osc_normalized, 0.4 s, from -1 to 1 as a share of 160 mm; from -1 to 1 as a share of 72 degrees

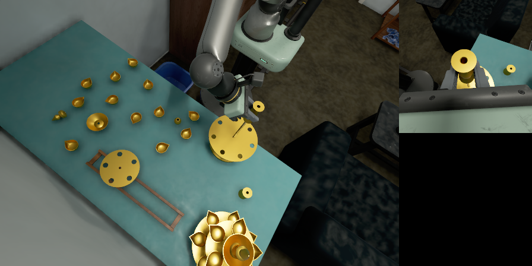R 589 210 289, -38 66 -65, 87 50 0, 27. Camera 968 186 808, -39 -12 -91, -58 80 15

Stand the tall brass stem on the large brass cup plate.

[0.000, 0.000, -0.222, 0.000, 0.000, 0.000, 0.99]
